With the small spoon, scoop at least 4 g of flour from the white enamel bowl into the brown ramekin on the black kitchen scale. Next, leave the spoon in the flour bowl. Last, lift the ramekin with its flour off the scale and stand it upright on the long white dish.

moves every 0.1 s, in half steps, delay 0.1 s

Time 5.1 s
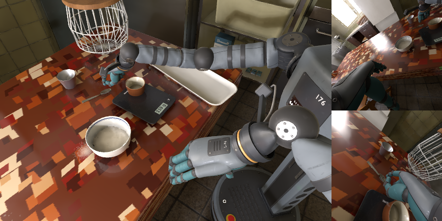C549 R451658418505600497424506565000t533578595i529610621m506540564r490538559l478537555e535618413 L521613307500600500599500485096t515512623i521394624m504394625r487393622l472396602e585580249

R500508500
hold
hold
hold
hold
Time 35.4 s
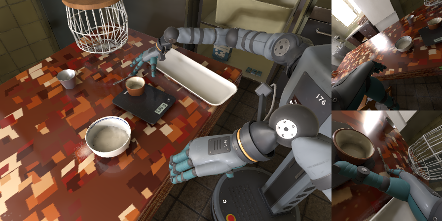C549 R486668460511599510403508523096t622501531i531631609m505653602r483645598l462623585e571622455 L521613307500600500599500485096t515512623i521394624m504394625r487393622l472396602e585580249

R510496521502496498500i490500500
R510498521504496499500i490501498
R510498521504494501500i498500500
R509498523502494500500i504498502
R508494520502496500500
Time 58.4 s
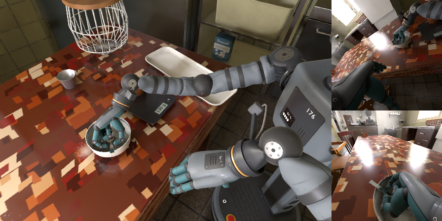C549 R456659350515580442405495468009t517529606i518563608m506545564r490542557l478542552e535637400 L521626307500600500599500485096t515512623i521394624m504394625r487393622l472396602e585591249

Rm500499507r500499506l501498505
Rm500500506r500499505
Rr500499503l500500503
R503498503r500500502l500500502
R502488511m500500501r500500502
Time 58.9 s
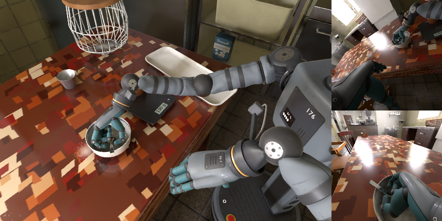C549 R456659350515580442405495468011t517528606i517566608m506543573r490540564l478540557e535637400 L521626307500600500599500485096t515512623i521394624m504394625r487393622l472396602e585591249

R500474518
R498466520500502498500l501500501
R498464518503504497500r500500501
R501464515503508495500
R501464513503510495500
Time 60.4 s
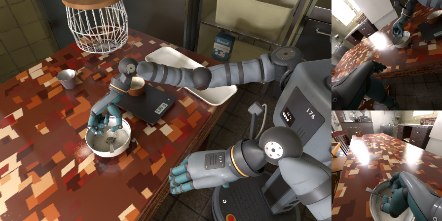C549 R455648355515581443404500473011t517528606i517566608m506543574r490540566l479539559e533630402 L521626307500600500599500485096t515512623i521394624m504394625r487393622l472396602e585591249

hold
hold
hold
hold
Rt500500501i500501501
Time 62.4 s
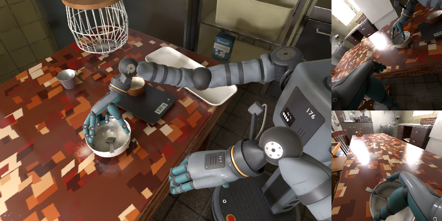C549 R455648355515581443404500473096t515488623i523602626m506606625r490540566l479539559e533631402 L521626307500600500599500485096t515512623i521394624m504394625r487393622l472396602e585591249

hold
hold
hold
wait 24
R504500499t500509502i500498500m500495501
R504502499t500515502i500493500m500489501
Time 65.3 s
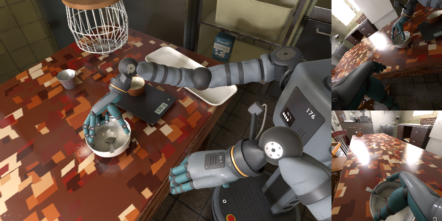C549 R455648355515581443404500473096t515488623i523601626m506606625r490540566l479539559e533631402 L521626307500600500599500485096t515512623i521394624m504394625r487393622l472396602e585591249

R502502498500498500500t500515501i500492499m500488500
R502502498t500511500m500489500
R504502499500498500500t500509499i501493499m500489499
R505502497502498500500t499512500i501489500m500488500
R505502497502498500500t500512500i500487500m500488500
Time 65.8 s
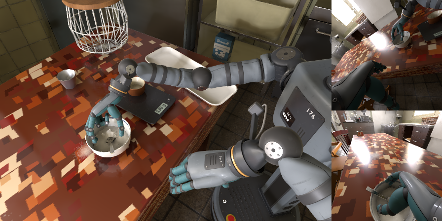C549 R455649354516581444404500472065t515508624i524589625m506588625r490540566l479539559e533630402 L521626307500600500599500485096t515512623i521394624m504394625r487393622l472396602e585591249

R504502499500498500500t500511500i500488500m500488500
R502502500500498500500t500509500i500488500m500488500
R502502498500498500500t500509500i500488500m500488500
R504502499500498500500t500500499i500499500m500499500
R504502499500498500500t500506499i499497500m500497499r500501498l500500499
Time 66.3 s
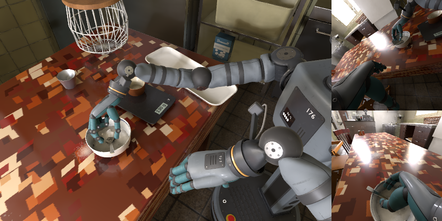C549 R455650354518581445405500470030t515524625i524569625m506569625r490540566l479539559e533629401 L521626307500600500599500485096t515512623i521394624m504394625r487393622l472396602e585591249

R504502499500498500500t500503500i500497500m500498500r500501500l500500501
R504502499500498500500t500503500i500496500m500497500l500499500
R505506495t500499500r500500501l500500501
R506512491t500502500i500498500m500499500
R508516490t500507499i500496499m500497499r500500498l500500498
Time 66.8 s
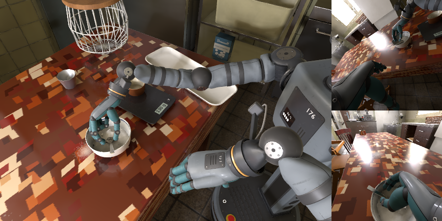C549 R455651353518581445405500469026t515526624i524567625m506567625r490541566l479539560e532629400 L521626307500600500599500485096t515512623i521394624m504394625r487393622l472396602e585591249

R508516490t500501500i500499500m500499500r500499500l501500500
R507514489i500501500l500500501
R506514491r500500501l500500501
R507508495
hold
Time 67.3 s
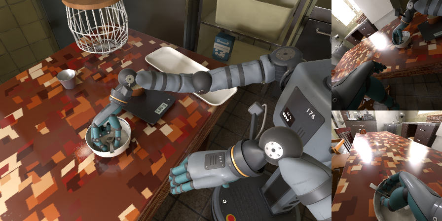C549 R456656350519581445405500469023t515528624i524566625m506566625r490540566l479539560e533632399 L521626307500600500599500485096t515512623i521394624m504394625r487393622l472396602e585591249

hold
hold
hold
hold
hold
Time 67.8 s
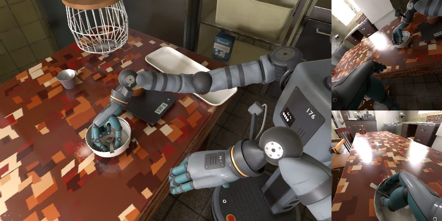C549 R457656350518581445405500469023t515528624i524566625m506566625r490540566l479539560e534633399 L521626307500600500599500485096t515512623i521394624m504394625r487393622l472396602e585591249

Rt500502500i500498500m500498500
Rt500504500i500495500m500495500
Rt500504500
Rt500504500i500495500m500495500
Rt500503500i500495500m500495500
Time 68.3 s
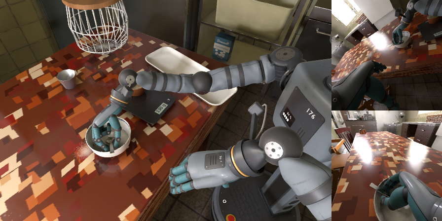C549 R457656350518581445405500469015t515531624i524561625m506561625r490540566l479539560e534633399 L521626307500600500599500485096t515512623i521394624m504394625r487393622l472396602e585591249

Rt500503500i500495500m500495500
Rt500503500i500495500m500495500
Rt500499500m501500500
Rt500506499i499498499m500498499l500500499
Rt501512496i499496498m500495497r500500497l500500497
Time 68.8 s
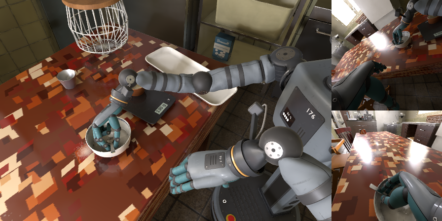C549 R457656350518581445405500469010t515532625i524556626m506557626r490540566l479539560e534633399 L521626307500600500599500485096t515512623i521394624m504394625r487393622l472396602e585591249

Rt502517494i499494497m499493496l501500497
Rt502515495i499493497r500500497
Rt501515495i498492497m499492496r500500497l501501498
Rr500500497l501500498
Rm500492497r500500497l500500498
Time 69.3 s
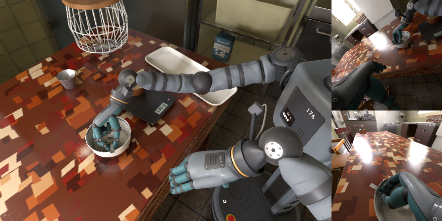C549 R457656350518581445405500469007t515535624i524556625m506557625r490540562l479540556e534633399 L521626307500600500599500485096t515512623i521394624m504394625r487393622l472396602e585591249

Rt502515495r500500497l500500498
hold
Rr500501497l500501498
hold
hold
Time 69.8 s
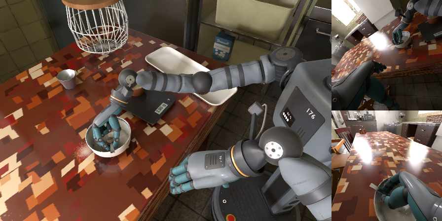C549 R457656350518581445405500469007t515535624i523556625m506557625r491541558l479540553e534633399 L521626307500600500599500485096t515512623i521394624m504394625r487393622l472396602e585591249

Rr499501499l500501499
hold
hold
R499494512498506500500r500502499
R497492524496512499500
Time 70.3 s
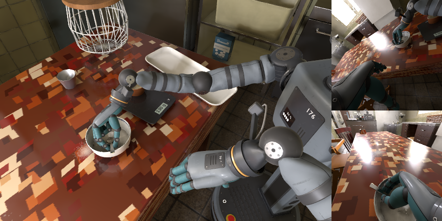C549 R457656350518581445405500469007t515535624i523556625m506557625r490542556l478541551e534633399 L521626307500600500599500485096t515512623i521394624m504394625r487393622l472396602e585591249

R497498524506510501500
R498502516517504506500
R500498510521500507500
R503492507523500507500
R504486501525500506500
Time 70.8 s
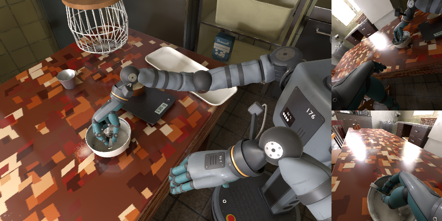C549 R455656355512588453403500474007t515534624i523556625m506557625r490543556l478541551e534633402 L521626307500600500599500485096t515512623i521394624m504394625r487393622l472396602e585591249

R505484495527500506500
R506484491529500508500
R507482487531500509500
R507482485531500507500
R508480483533498509500
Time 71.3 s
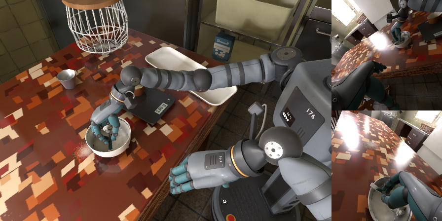C549 R455652354506598479403500475007t515534624i523556625m506557625r490543556l478541551e532629399 L521626307500600500599500485096t515512623i521394624m504394625r487393622l472396602e585591249

R509482479535498510500
R510484475531500509500
R507490485520500504500
R505494497506500501500
hold
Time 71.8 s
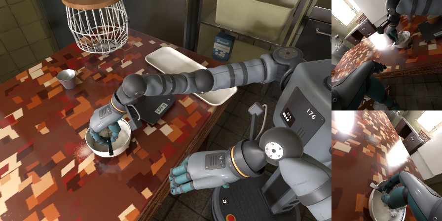C549 R456648350499600504403500474007t515534624i523556625m506557625r490543556l478541551e531623391 L521626306500600500599500485096t515512623i521394624m504394625r487393622l472396602e585591249

hold
hold
hold
hold
hold
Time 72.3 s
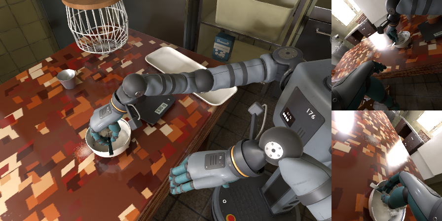C549 R456648350499600503403500474007t515534624i523556625m506557625r490543556l478541551e531623391 L521626307500600500599500485096t515512623i521394624m504394625r487393622l472396602e585591249

hold
hold
hold
R507494524504504501500e498498516
R512488548508510502500e500502535
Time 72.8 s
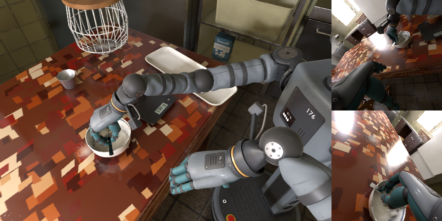C549 R456648350499600504403500474007t515534624i523556625m506557625r490543556l478541551e531624391 L521626307500600500599500485096t515512623i521394624m504394625r487393622l472396602e585591249

R515486561504512501500
R516490567502512500500
R516492573500514500500
R518494576500514500500
R519496580500514500500
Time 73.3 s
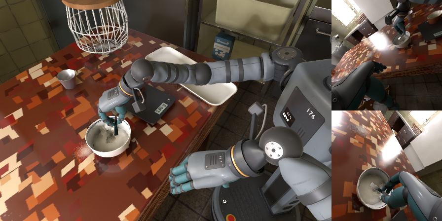C549 R460645368499600507401500486007t515534624i523556625m506557625r490543556l478541551e532627404 L521626307500600500599500485096t515512623i521394624m504394625r487393622l472396602e585591249

R518498584500516498500
R518498584498516498500
R519500582498516500500
R518502578498514500500
R514502573498514500500
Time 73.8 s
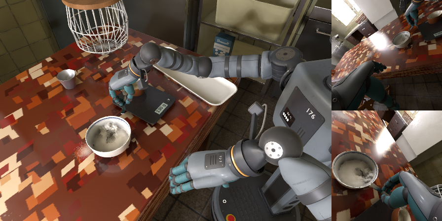C549 R464645391500600506400500501007t515534624i523556625m506557625r490543556l478541551e536631418 L521626307500600500599500485096t515512623i521394624m504394625r487393622l472396602e585591249

R513502569496514501500i499493498m499491496
R515504563492512500500
R511502550485508501500
R509500533479506503500
R507496516472502504500
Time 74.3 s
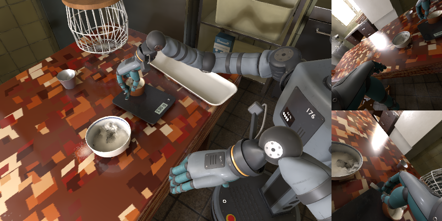C549 R467646407500600496401500512007t516534624i524557626m506556625r490543556l478541551e542633430 L521626307500600500599500485096t515512623i521394624m504394625r487393622l472396602e585591249

R503492505467500503500
R503490505464500504500
R503490505464500504500
R503488507464500504500
R504488511464500504500e515510514
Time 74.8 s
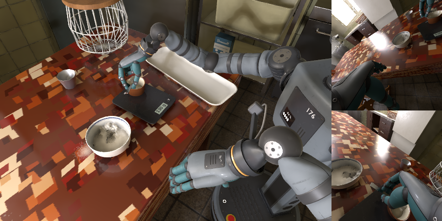C549 R468644408496593464401501512007t516534624i524557626m506556625r490543556l478541551e547637434 L521626307500600500599500485096t515512623i521394624m504394625r487393622l472396602e585591249

R505490513466500505500
R505490515466500505500
R505490515464500504500
R504490517464500504500
R504492517466500505500
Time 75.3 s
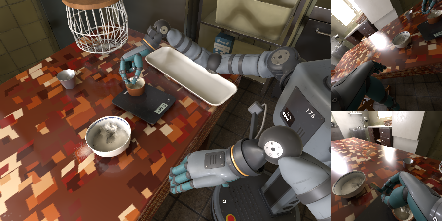C549 R468640411492576435401500512007t516534624i524557626m506556625r490543556l478541551e551640437 L521626307500600500599500485096t515512623i521394624m504394625r487393622l472396602e585591249

R504494517470502506500
R504496509483500502500
Rt500515495m500492496
R502496498500500500500
hold
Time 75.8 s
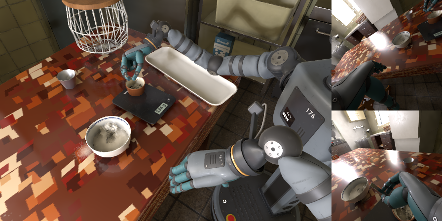C549 R468639414491563423401500512007t515534624i524557626m506556625r490543556l478541551e553643437 L521626307500600500599500485096t515512623i521394624m504394625r487393622l472396602e585591249

hold
hold
R503500497
hold
R503498497
hold
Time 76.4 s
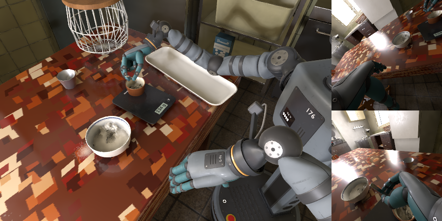C549 R468639414491563423401500512007t515534624i524556626m506556625r490543556l478541551e553643437 L521626307500600500599500485096t515512623i521394624m504394625r487393622l472396602e585591249

hold
hold
R497480475
R490464451
R486462433502500500500
R484468423
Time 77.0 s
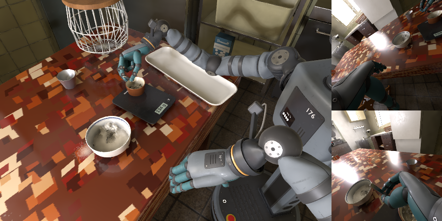C549 R466634407491563423401500512007t515534624i524556626m506556625r490543556l478541551e551642436 L521626307500600500599500485096t515512623i521394624m504394625r487393622l472396602e585591249

R484474415502500500500
R483480410502500500500
R480486407502500500500
R480490405
R481496401502500500500
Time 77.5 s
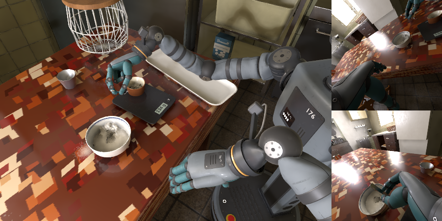C549 R461629383491565424401500512007t515534624i524556626m506556625r490543556l478541551e543640425 L521626307500600500599500485096t515512623i521394624m504394625r487393622l472396602e585591249

R479500401
R479504403502500500500
R480508405
R482512408502502500500
R484516415
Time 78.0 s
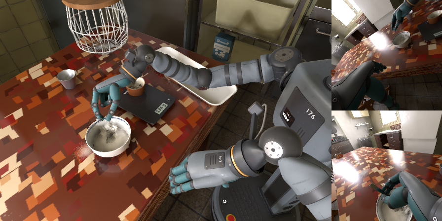C549 R454630356491566425401500512007t515534624i524556626m506556625r490543556l478541551e536637409 L521626307500600500599500485096t515512623i521394624m504394625r487393622l472396602e585591249

R487526431
R490540451500500500500
R496552481
R503558505498500502500
R504556519
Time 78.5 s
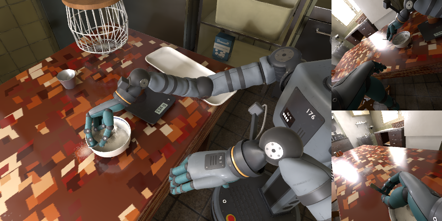C549 R451641342491567426401500512007t515534624i524556626m506556625r490543556l478541551e536638399 L521626306500600500599500485096t515512623i521394624m504394625r487393622l472396602e585591249

R505548524504500501500
R505536524509500498500
R505528522511500498500
R505520522515500497500t502515495
R505514522519500498500
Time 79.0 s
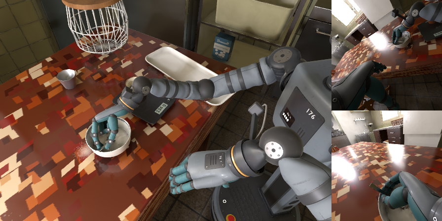C549 R452653348492571430401500512007t515534624i524556626m506556625r490543556l478541551e539644403 L521626307500600500599500485096t515512623i521394624m504394625r487393622l472396602e585591249

R504508519521500498500
R504506519521500497500
R504506517521500497500
R505504515521500497500
R504496511523500497500
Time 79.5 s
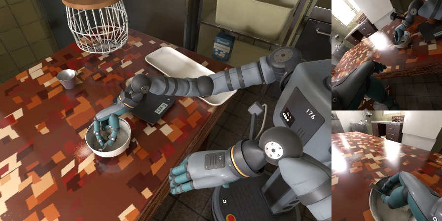C549 R453656353494584445401500512007t516534624i524556626m507556625r490543556l478541551e537641404 L521626307500600500599500485096t515512623i521394624m504394625r487393622l472396602e585591249

R503490507523500497500
R502488498525500497500
R504486493527500498500
R503482488529500498500
R501482488530500496500
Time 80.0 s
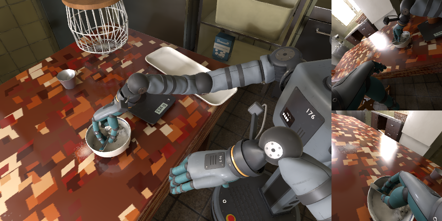C549 R453654354496594467401500512007t516534624i524556626m506556625r490543556l478541551e534634400 L521626307500600500599500485096t515512623i521394624m504394625r487393622l472396602e585591249

R501482486532500495500
R502482484534500495500
R501480478534500495500
R499482475531500497500
R501488486520500500500
